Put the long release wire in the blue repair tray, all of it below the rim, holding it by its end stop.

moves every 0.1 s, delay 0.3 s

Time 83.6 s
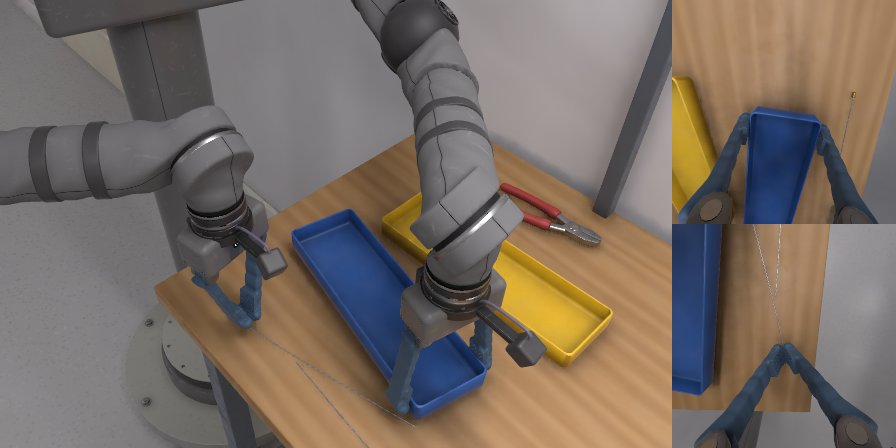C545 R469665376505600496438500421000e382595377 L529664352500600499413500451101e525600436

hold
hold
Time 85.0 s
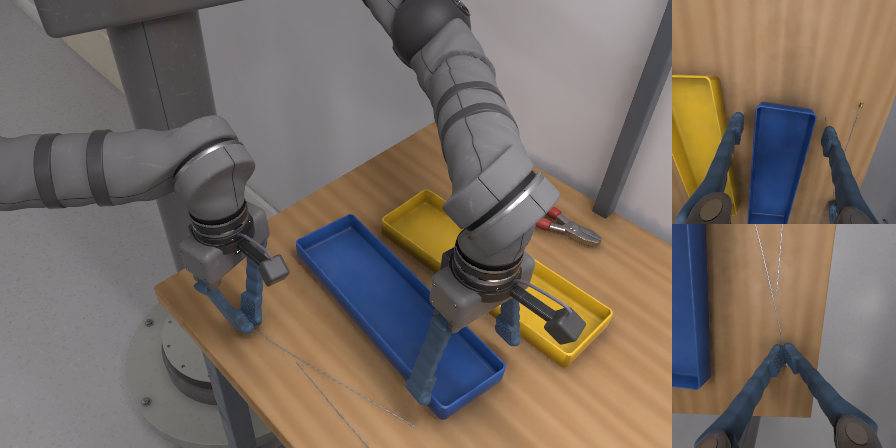C545 R469668376505600496439500421000e382597377 L535657354500600500417500444121e528599437

R476501526500502500500 L540443517
R470501532501503500500 L536449516
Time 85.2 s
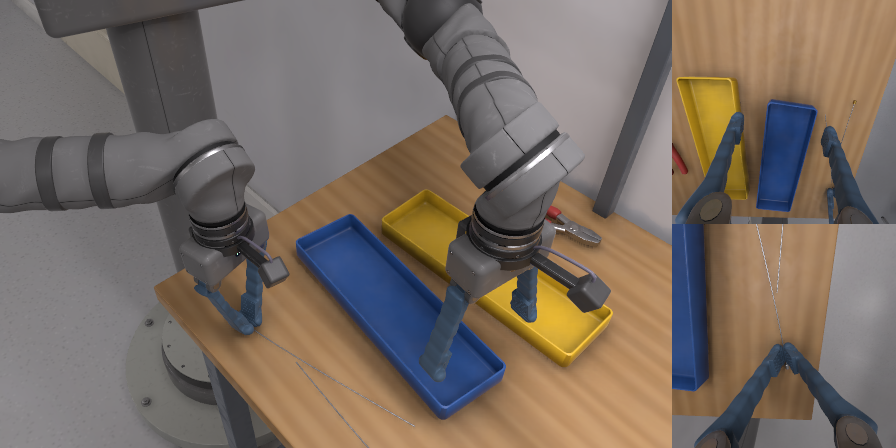C545 R469669377505600496439500420000e382598378 L539647356500600500417500444121e532595438

R467502535501503500500 L530458513
R466501535500503500500e473503501 L520473509
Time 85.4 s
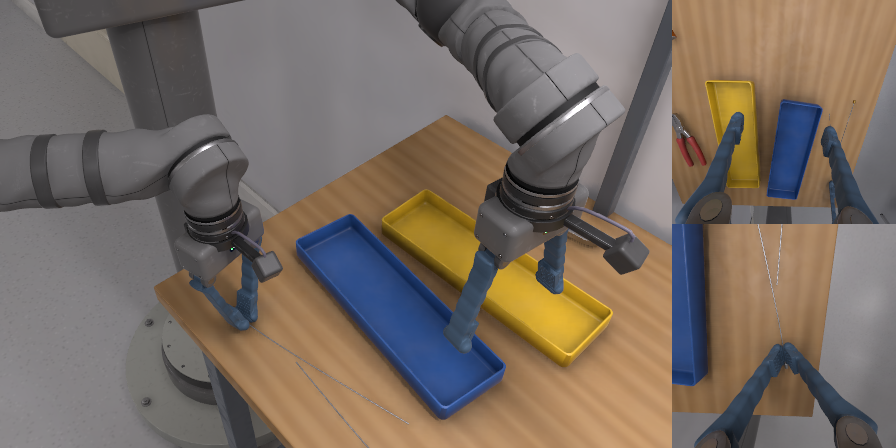C545 R466669379506600495439500421000e380598378 L545637359500600500417500444121e536591440

R466502536500503500500e474504502
R466502536501504501500e476503502 L504495502
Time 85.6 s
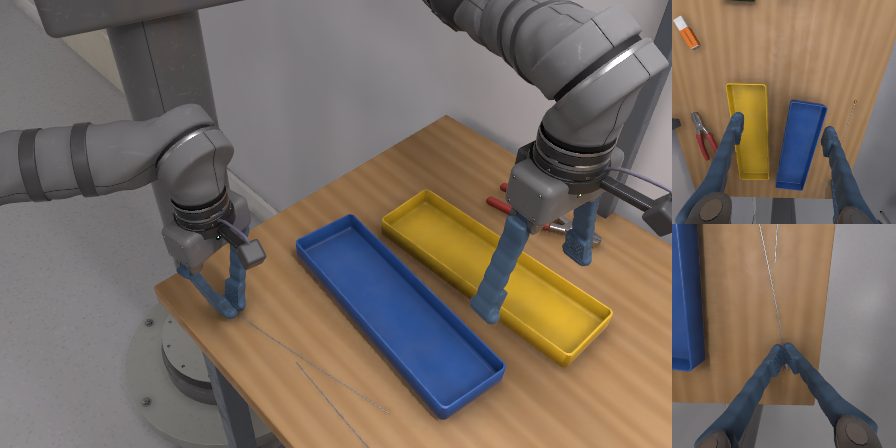C545 R462669385506600496438500422000e376598377 L551629361500600500417500444121e540587441

R466502536501503501500
R466502536501503501500
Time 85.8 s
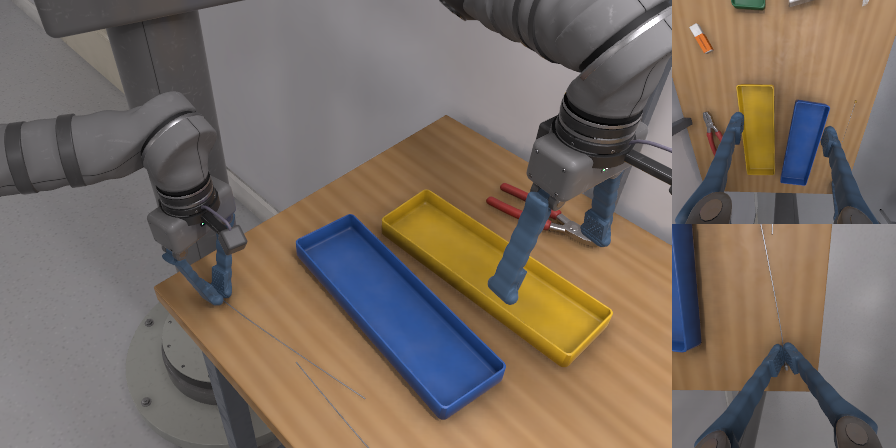C545 R456669390506600495436500423000e372598377 L554625363500600500417500444121e542584442

R468502534501502501520
R476501526501502501500
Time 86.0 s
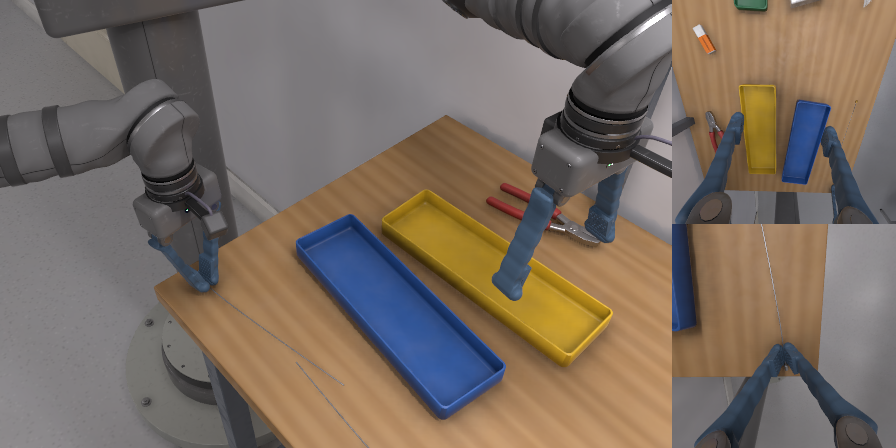C545 R451669396506600495435500424000e367599378 L555624363500600500417500444121e542583442

hold
hold
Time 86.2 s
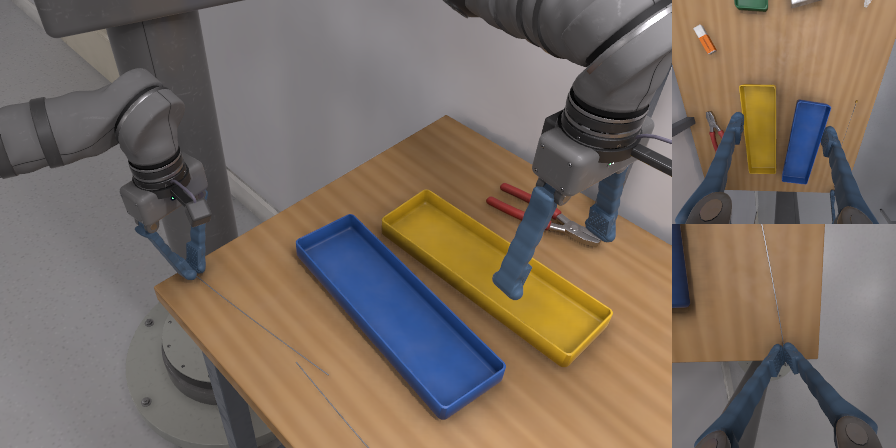C545 R446669401506600494434500425000e364599378 L555624363500600500417500444121e542583442

hold
R500500500
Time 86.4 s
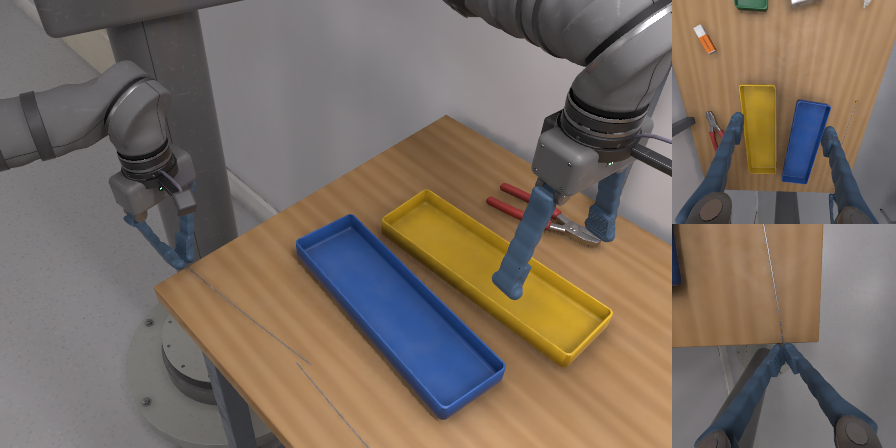C545 R442670406506600495433500426000e361599378 L555624363500600500417500444121e542583442

hold
hold
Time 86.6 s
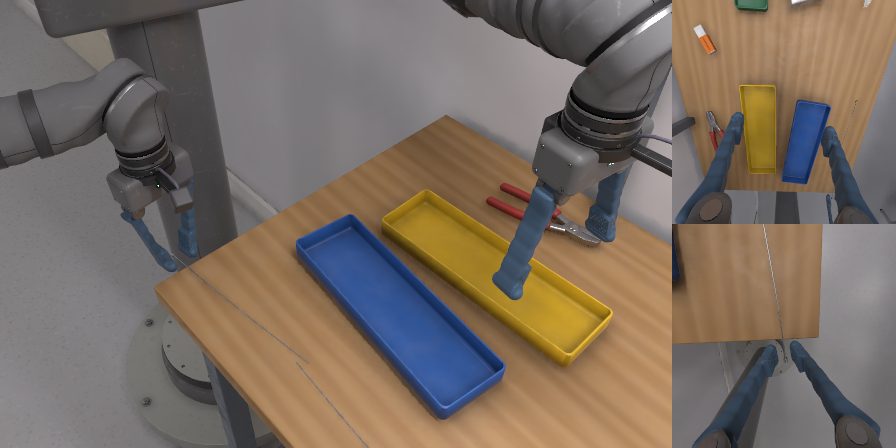C545 R441670406505600495433500426020e360599378 L555624363500600500417500444121e542583442

hold
hold
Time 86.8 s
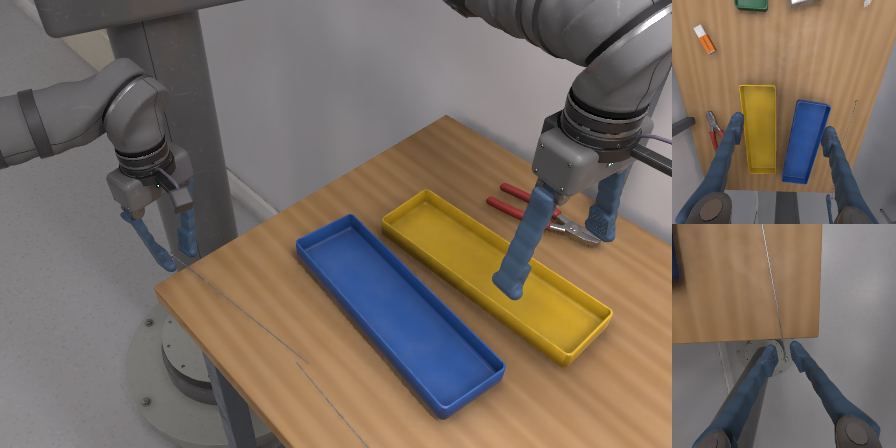C545 R441670406505600495433500426020e360599378 L555624363500600500417500444121e542583442

hold
hold
